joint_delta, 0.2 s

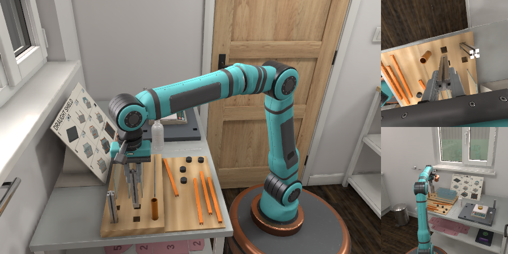R joints -50 13 81 0 86 115, 528 558 990, 0 0 -100, 90 43 0, 20. Base. Camera 154 1159 1572, 27 -82 -50, -95 -33 2

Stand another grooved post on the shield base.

R531485470500545469480 B500500500
